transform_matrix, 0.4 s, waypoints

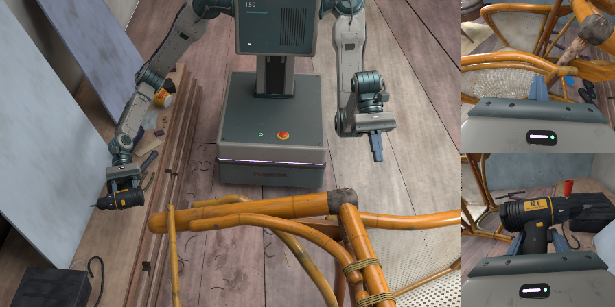R 661 -462 191, 91 27 -31, 27 -96 -5, 53. L 712 296 492, 80 17 -57, 21 -98 1, 0. Camera 1729 26 1475, -71 -9 -70, -10 99 -3
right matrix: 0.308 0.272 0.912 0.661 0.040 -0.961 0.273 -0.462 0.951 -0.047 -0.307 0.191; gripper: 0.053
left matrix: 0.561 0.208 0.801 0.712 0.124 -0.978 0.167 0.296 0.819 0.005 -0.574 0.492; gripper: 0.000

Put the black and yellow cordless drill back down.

right matrix: 0.475 -0.087 0.876 0.671 -0.062 -0.996 -0.065 -0.518 0.878 -0.023 -0.478 0.076; gripper: 0.044
left matrix: 0.560 0.208 0.802 0.712 0.125 -0.978 0.166 0.296 0.819 0.007 -0.574 0.492
